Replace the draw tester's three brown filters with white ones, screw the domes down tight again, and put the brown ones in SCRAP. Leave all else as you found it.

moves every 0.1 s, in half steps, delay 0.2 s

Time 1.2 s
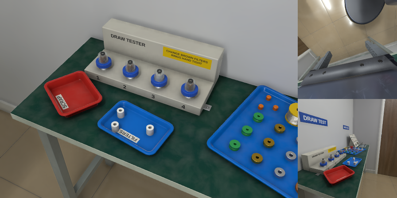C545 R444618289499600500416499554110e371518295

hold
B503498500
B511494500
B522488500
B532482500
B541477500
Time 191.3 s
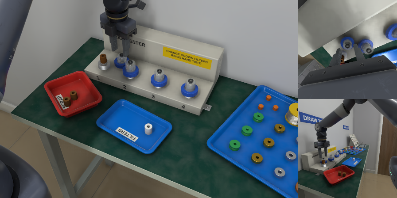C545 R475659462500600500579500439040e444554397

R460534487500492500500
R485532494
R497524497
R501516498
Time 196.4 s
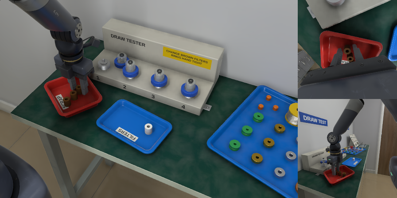C545 R444677435500600500587500451035e431545394

R529440477500508500500
R555456456500518500500
R578480438500526500500
R590494430500530500500
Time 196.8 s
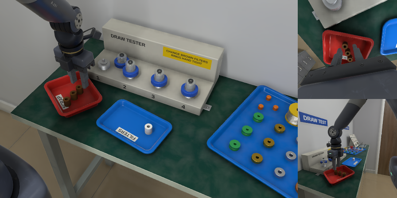C545 R446667433500600500585500448035e431539387

R593498429500530500500
R592500430500530500500
R592500430498530499500
R592498430498532499500
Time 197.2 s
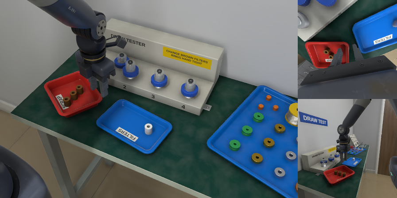C545 R462665421500600500574501433035e441536378

R590500430501532498500
R590502430501530498500
R584508435498528499500
R564518451498520499500
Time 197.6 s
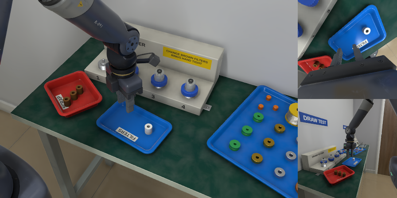C545 R485665404499600501554501416035e452536370

R540522467498512499500
R517514485501506498500
hold
hold
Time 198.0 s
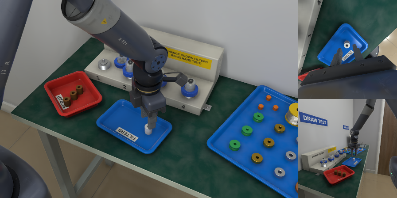C545 R499668393499600500540500409035e461539365

hold
hold
hold
R500500500
R499500502
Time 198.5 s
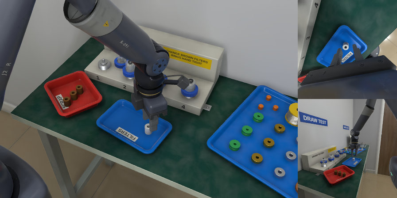C545 R499669393500600501540500408035e461539365

hold
R500498500
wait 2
R496506500
R492516503500498500500
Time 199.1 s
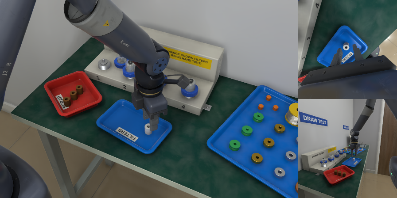C545 R499669393500600501540500408035e461540366

R491526505
R495532502
R498528499
R499522497
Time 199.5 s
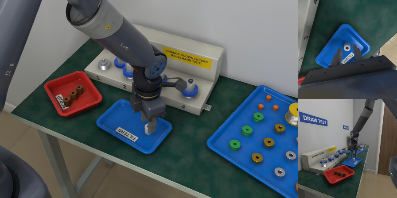C545 R498673394500600500540500409035e462541367

R501510498
hold
hold
R498500499500500500482
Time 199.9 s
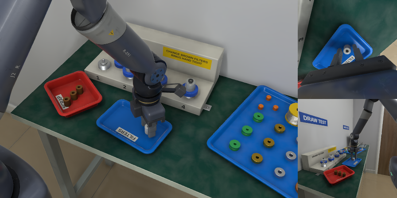C545 R498677394500600500540500409035e465544369

hold
hold
hold
hold
R501490498
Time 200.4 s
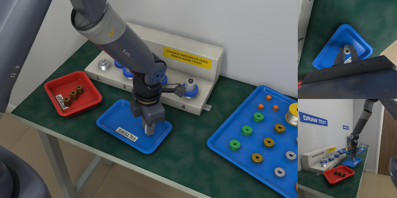C545 R498677394500600500540500409020e465545369

R501476498500500500497
R497456501500498500500
R492436508500496500500
R483422525500492500500
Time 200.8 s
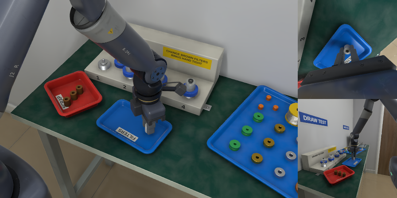C545 R498676394500600500540500409019e464543368

R470418550500486500500
R459430572500480500500
R451448586499474502500
R446468597499472502500
